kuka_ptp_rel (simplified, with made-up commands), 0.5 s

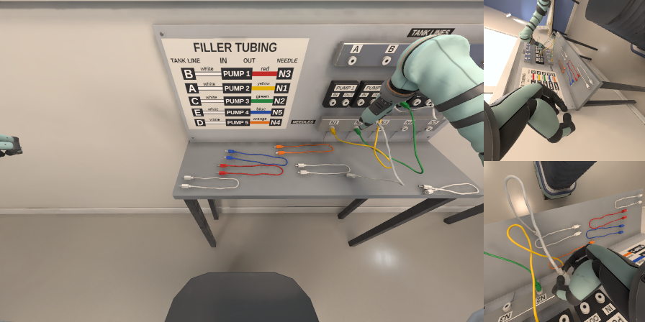R joints 61 69 -27 94 114 -124 -41, 544 -401 1087, 48 -60 -64, -9 69 -72, 4, tips 15 27 90, 16 49 91, 5 38 53. L joints 91 134 -79 116 164 -72 -70, 343 441 1156, 45 12 -88, -26 97 0, 0, tips 15 -30 90, 16 -48 92, 6 -37 62. Torso joints 257. Base. Head 0 43. Camera 131 0 1380, 65 0 -76, 0 -100 0

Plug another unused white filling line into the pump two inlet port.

R: PTP_REL {A1 8.26, A2 -10.95, A3 -3.39, A4 -22.39, A5 -14.95, A6 2.44, A7 -8.38}
R: GRIP(0.0)
R: SET_thumb({thumb_x 0.0, thumb_y 1.1, thumb_z -0.5})
R: SET_index({index_x 0.2, index_y -1.1, index_z -0.9})
L: PTP_REL {A1 0.06, A2 0.30, A3 0.04, A4 0.23, A5 0.07, A6 -0.05, A7 0.00}
